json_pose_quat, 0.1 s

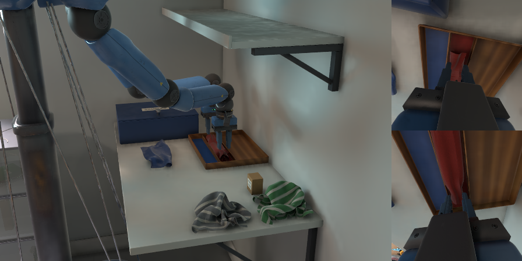R 578 64 67, 0 0 -100, 100 -8 0, 27. L 592 244 65, 0 0 -100, 100 -8 0, 27. Base. Camera 14 -1373 709, 28 89 -35, 95 -30 -1
{"right": {"position": [0.578, 0.064, 0.067], "rotation": [0.001, -0.733, -0.680, -0.001], "gripper": 0.027}, "left": {"position": [0.592, 0.244, 0.065], "rotation": [0.001, -0.735, -0.678, -0.003], "gripper": 0.027}, "base": [0.000, 0.000, 0.000]}

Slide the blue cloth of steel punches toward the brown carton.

{"right": {"position": [0.578, 0.064, 0.080], "rotation": [0.002, -0.734, -0.680, 0.000], "gripper": 0.030}, "left": {"position": [0.592, 0.244, 0.080], "rotation": [0.002, -0.735, -0.678, -0.002], "gripper": 0.030}}
